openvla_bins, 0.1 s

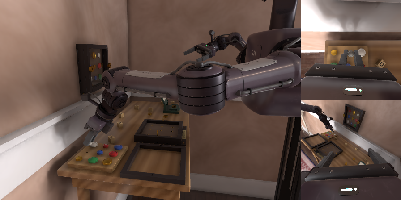R 235 -245 1101, -87 43 -24, -45 -51 73, 110. L -226 150 723, -52 78 35, 27 -24 93, 20. Base. Camera 383, 0 -97 -25

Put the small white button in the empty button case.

128 128 128 128 128 128 255 140 122 140 128 131 129 1 128 128 128
